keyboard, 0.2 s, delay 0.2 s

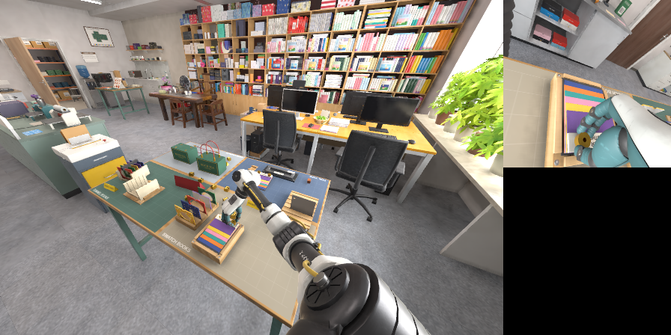R -84 631 521, 1 100 0, -85 1 -52, 15, tips 15 30 125, 24 58 125, 6 61 125, -10 43 56, -22 42 51. Base. Head -46 32. Camera 712, 0 54 84, 100 0 0

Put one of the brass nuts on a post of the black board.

> a1 w1 e20 x14
